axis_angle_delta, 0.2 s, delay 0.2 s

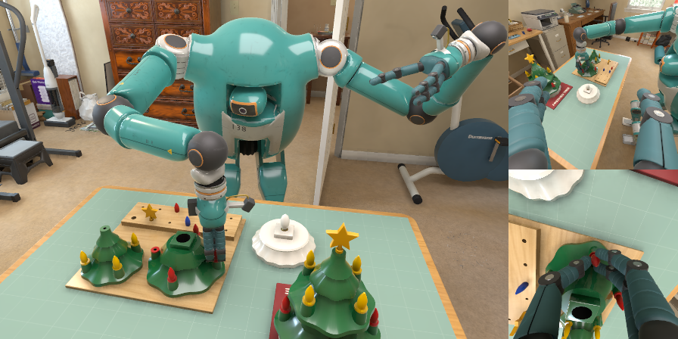R 588 -115 63, 0 1 -100, 100 5 0, 3, tips 0 -10 146, 12 11 147, -12 8 146. L 428 290 365, 19 -89 -40, -98 -19 -4, 126, tips 0 75 145, 12 -74 147, -12 -74 147. Base. Camera 1129 -82 553, -87 8 -48, 8 100 1

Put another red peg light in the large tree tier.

right position: 0.0 0.0 0.0; gripper: 1.4; thumb: 0.0 -0.7 0.0; index: 0.0 0.7 -0.1; middle: 0.0 0.8 0.0
left position: 0.0 0.0 0.0
